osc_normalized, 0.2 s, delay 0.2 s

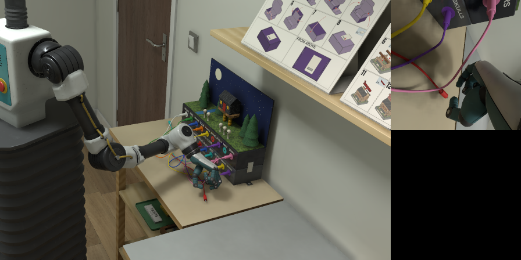R 366 -515 35, -47 -35 -81, 61 -80 0, 11, tips 18 28 106, 17 65 108, 6 43 74, -10 40 66, -21 39 60. Base. Camera -877 -1298 1067, 73 50 -47, 60 -80 8

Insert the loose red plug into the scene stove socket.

[-0.019, -0.014, -0.042, 0.001, 0.000, 0.055, 0.77, 0.000, 0.000, 0.000, 0.000, 0.000, 0.000, 0.000, 0.000, 0.000, 0.000, 0.000, 0.000, 0.000, 0.000, 0.000, 0.000, 0.000, 0.000]
